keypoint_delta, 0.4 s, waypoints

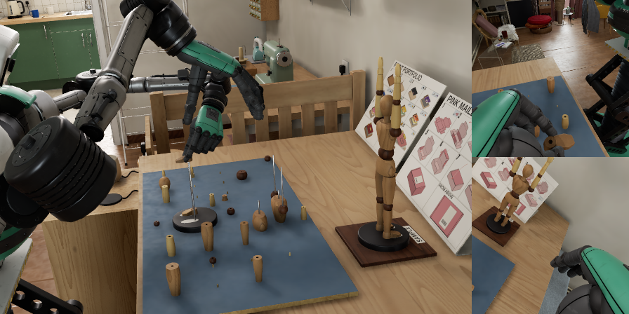R -42 257 875, 0 100 -1, 99 0 16, 96, tips 15 -12 123, 21 106 124, 4 106 125, -13 107 122, -28 104 102. L -156 467 1247, -53 84 -14, -20 3 98, 4, tips 16 -34 124, 16 -60 125, 6 -45 62, -10 -43 56, -22 -42 51. Base. Camera 679, -3 36 93, 100 7 0

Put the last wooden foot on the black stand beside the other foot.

R500500500 L500614501502499494501499503t502487496i502512496m500500501r500500500l500500500 B500500500
